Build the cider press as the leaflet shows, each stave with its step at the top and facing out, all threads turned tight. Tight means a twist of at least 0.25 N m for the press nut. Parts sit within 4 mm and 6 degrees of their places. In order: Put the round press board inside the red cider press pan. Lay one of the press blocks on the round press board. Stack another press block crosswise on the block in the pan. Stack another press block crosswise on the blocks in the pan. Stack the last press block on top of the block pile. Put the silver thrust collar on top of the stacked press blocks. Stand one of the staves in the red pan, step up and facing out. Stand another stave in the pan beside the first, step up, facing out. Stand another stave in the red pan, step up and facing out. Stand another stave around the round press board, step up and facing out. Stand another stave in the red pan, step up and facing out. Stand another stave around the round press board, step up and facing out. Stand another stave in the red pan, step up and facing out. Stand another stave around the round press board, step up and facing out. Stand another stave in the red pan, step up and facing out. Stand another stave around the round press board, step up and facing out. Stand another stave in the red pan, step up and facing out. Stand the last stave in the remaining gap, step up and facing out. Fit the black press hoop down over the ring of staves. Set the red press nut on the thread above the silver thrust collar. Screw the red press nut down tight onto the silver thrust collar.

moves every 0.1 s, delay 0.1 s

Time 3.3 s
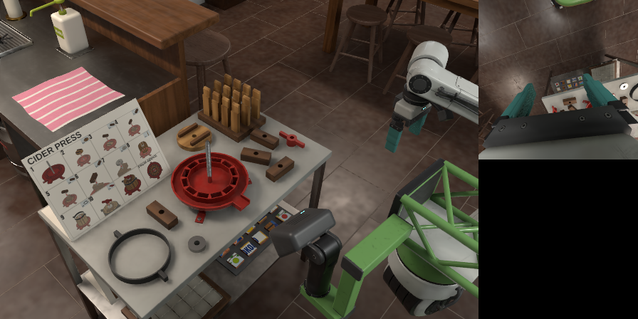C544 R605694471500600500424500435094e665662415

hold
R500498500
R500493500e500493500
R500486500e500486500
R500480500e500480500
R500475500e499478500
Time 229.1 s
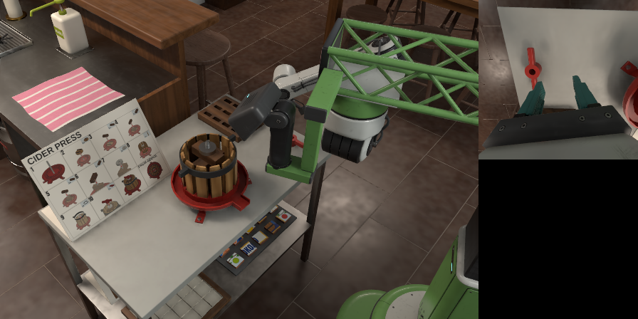C544 R540771571502600498446500416056e606672537

R524518521501510501500
R515511513501506501500
R508506507501504500500
R502503503
R500500501
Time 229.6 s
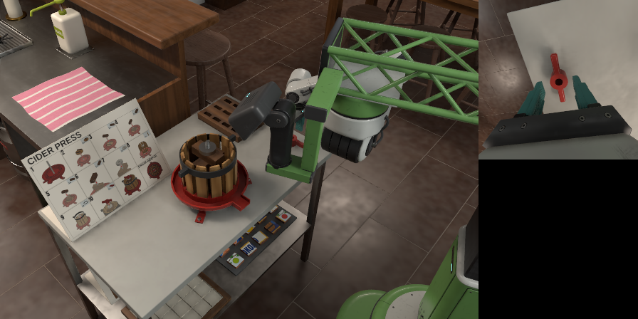C544 R552781581500600500433500426056e610679534

hold
hold
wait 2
R497506501
R495514502
R496522501e492513503
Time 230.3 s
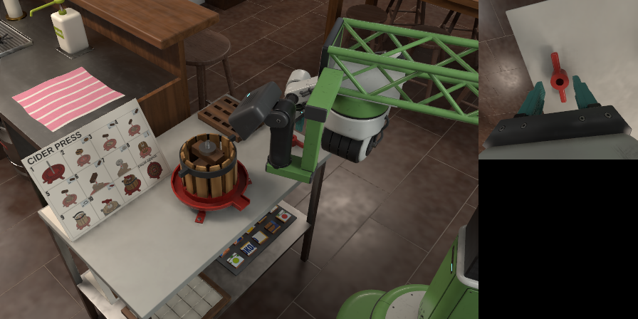C544 R551783581500600500432500426056e610680535

R499524501500500500460e493515502
R500519500500500500460e495512501
R500510500500500500460
R500503500
hold
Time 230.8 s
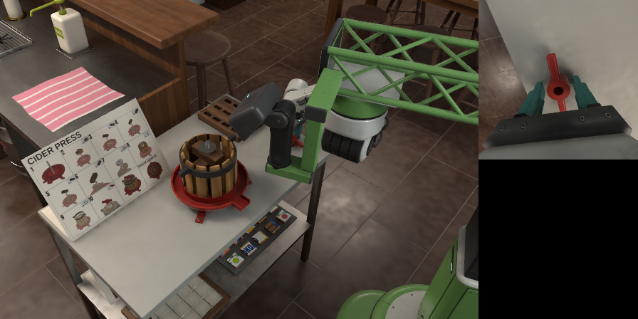C544 R550792582500600500432500426055e606686536

R500500500500500500460
R501500500500500500460
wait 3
R500494499
R498486498
R492474495501499501500
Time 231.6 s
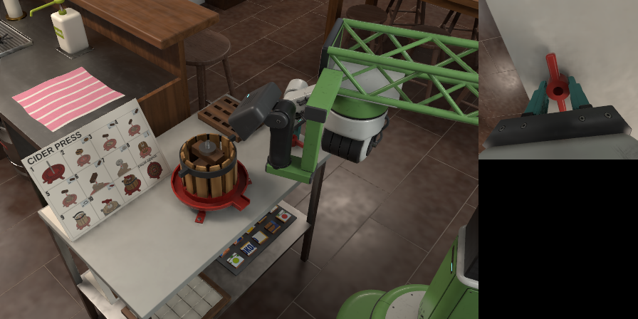C544 R550792582500600500432500426040e606686536

R485463489500497501500
R477456481500495500500e499469503
R470453476500493500500
R466452472500493500500
R465453471499493500500e489469504
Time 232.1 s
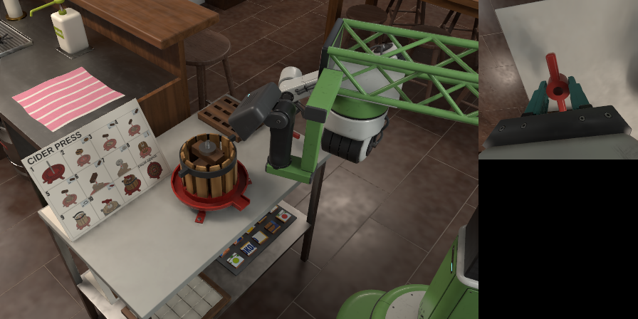C544 R541773574500600501437500422040e607674536

R464454471499492500500e484468505
R464454471500492500500
R463454470500492500500
R462457469500492500500
R459461467500491500500e471478506
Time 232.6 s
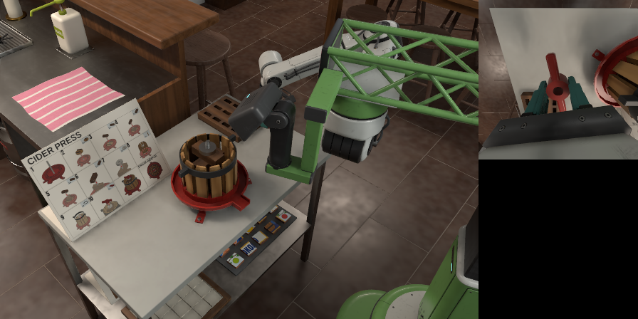C544 R522748558500600500449500414040e600658538

R457466465499491500500e468478506
R455473463499490500500e462484507
R453479461500490500500e458491508
R452486460500490500500e452494507
R452491461500489501500e450496505
